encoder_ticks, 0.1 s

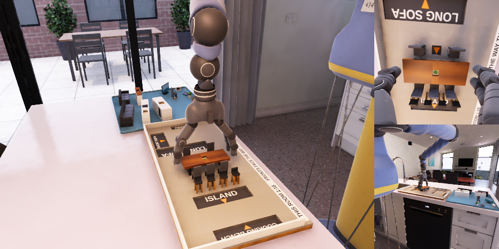R joints 100 13 -117 96 -65 7 -8, 753 32 74, 0 -1 -100, -100 1 0, 150, tips 0 -87 176, 15 86 178, -15 86 178. Torso joints 846. Base. Camera 991 678 515, -25 -86 -45, -96 29 -3
3186,2201,717,3137,1307,2129,1957,150,0,-87,176,15,86,178,-15,86,178,846,0,0,2048

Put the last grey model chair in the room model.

3212,2235,722,3169,1297,2142,1950,149,0,-85,176,15,84,178,-15,84,178,846,0,0,2048
